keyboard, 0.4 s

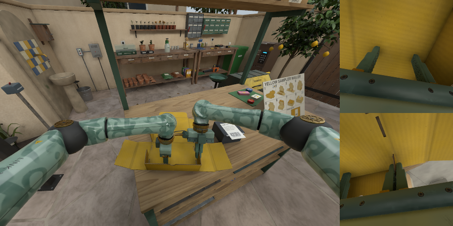R 130 469 299, -3 90 -43, 100 0 -6, 3. L -17 499 317, -1 100 0, -4 0 -100, 70. Base. Head 0 37. Camera 514, 0 60 80, 100 0 0

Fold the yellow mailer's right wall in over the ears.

R> d1 f4 w10 i2 z40
